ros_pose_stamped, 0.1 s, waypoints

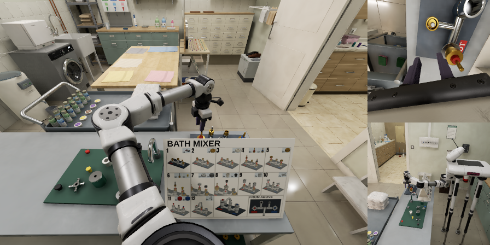R 783 -83 975, 0 0 -100, -93 -36 0, 35. Base. Camera 254 0 1462, 75 0 -66, 0 -100 0
pose: {position: {x: 0.7825, y: -0.0831, z: 0.9745}, orientation: {x: -0.826, y: 0.564, z: -0.001, w: 0.002}}
gripper: {position: 0.0346}
base: {forward: 0.0000, left: 0.0000, turn_left: 0.000}

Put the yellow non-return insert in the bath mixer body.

pose: {position: {x: 0.7753, y: 0.0382, z: 0.9738}, orientation: {x: -0.823, y: 0.568, z: -0.001, w: -0.001}}
base: {forward: 0.0001, left: 0.0000, turn_left: 0.000}
